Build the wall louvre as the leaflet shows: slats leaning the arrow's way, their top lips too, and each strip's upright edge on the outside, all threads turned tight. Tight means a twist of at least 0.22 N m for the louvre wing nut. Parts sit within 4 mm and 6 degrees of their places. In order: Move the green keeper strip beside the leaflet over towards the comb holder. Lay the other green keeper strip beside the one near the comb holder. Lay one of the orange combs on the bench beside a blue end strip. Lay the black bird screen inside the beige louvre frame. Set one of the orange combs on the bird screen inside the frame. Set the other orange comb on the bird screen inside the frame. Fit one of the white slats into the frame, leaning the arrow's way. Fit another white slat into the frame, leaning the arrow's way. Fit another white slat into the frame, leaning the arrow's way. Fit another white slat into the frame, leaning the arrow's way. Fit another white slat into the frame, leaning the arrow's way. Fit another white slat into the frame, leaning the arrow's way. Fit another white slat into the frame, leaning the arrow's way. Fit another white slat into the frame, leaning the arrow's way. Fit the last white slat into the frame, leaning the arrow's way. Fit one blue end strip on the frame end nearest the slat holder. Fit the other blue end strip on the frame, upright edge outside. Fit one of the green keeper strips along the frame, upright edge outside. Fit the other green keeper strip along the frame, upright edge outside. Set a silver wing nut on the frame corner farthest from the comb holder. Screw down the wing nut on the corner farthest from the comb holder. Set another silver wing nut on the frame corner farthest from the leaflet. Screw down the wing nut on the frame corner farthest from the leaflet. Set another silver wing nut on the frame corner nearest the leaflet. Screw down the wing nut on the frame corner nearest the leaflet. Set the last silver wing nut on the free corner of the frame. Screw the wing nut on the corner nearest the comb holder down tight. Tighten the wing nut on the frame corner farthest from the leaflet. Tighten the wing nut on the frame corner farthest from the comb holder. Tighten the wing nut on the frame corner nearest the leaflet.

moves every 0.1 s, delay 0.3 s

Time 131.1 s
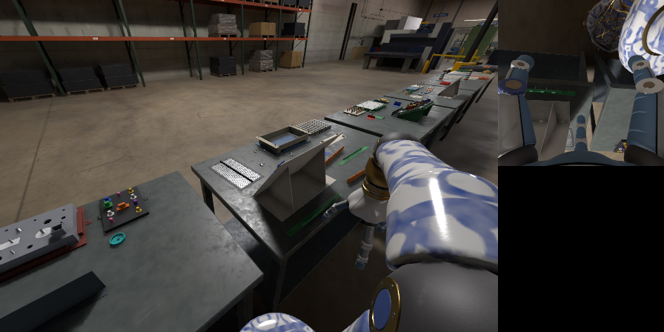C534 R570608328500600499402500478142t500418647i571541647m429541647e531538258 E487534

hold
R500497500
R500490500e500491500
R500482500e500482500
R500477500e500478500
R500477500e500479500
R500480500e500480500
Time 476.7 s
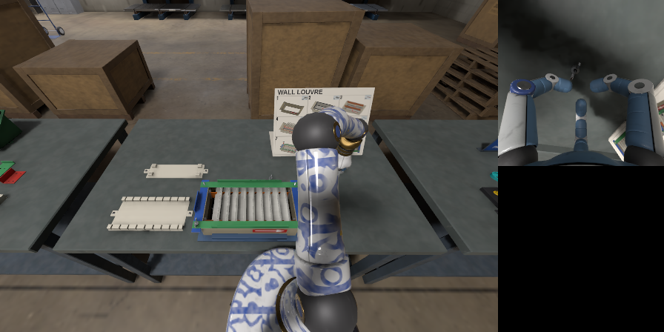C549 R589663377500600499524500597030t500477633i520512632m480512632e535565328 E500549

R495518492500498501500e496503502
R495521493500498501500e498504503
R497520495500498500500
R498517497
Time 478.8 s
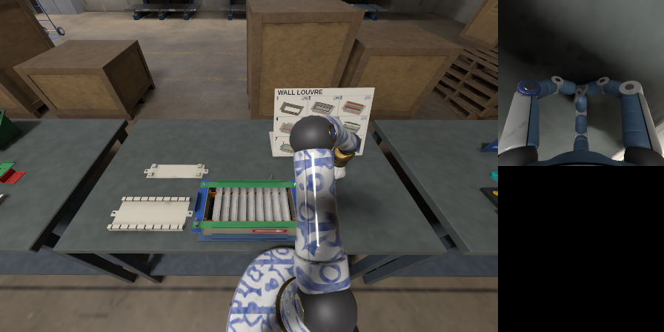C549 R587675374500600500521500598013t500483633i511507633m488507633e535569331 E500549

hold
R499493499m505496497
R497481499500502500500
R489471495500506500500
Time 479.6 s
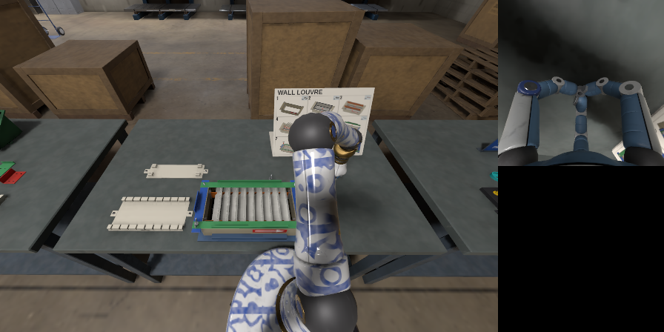C549 R582664372500600500530500595010t500485632i511507632m490506632e529562324 E500549

R459465482499523501500e470481465
R468474486499518501500e478487472
R479482491499513500500
R489490496499507500500
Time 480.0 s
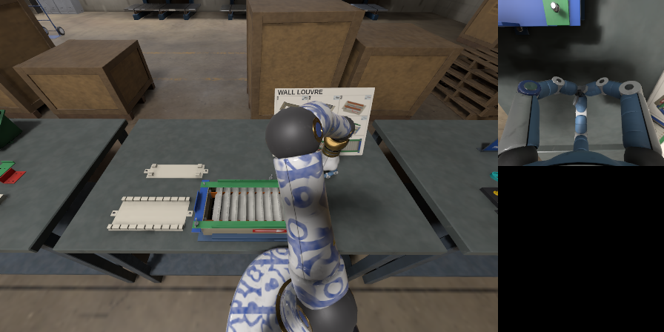C549 R564648364500600501562499578010t500485632i511507632m490506632e514551309 E500549

R496496498
hold
R500500500
hold
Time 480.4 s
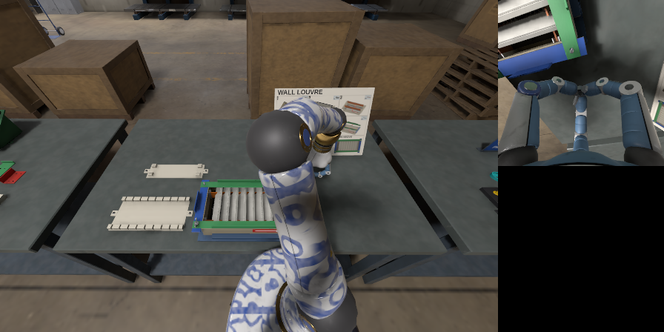C549 R558643362500600500571500570010t500485632i511507632m490506632e510549303 E500549

hold
B500501500
Ri496495497m504495497 B501508501
B503518503
B505523505
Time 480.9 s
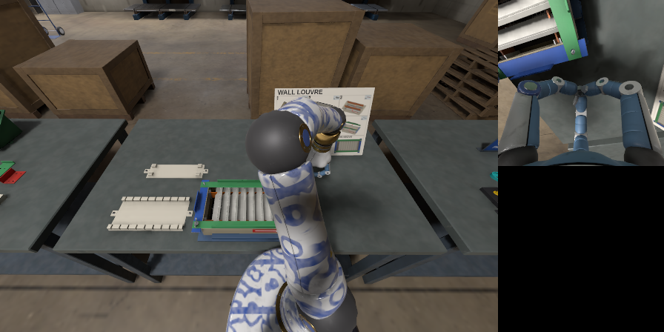C549 R558643362500600500571500570010t500485632i511507632m490506632e510549304 E500549

B504519504
hold
hold
hold
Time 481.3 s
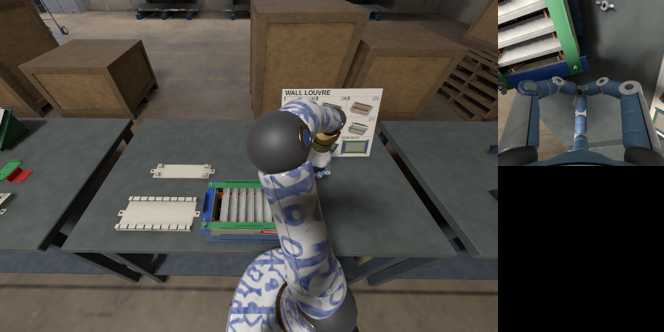C549 R558643362500600500571500570010t500485632i511506632m490506632e511549303 E500549

hold
hold
hold
R501509500
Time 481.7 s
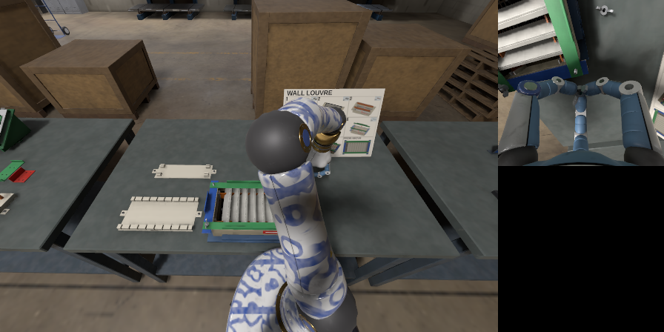C549 R558643362500600500571500570010t500485632i511506632m490506632e511549304 E500549

R500518500
R500518500
R500513500
R501506499
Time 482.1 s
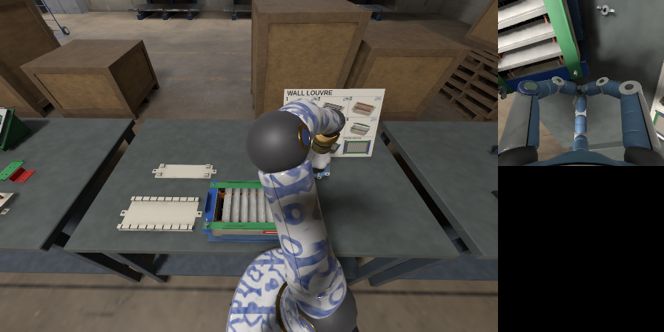C549 R558648362500600500571500570010t500485632i511506632m490506632e510550305 E500549

hold
R500500500
hold
hold
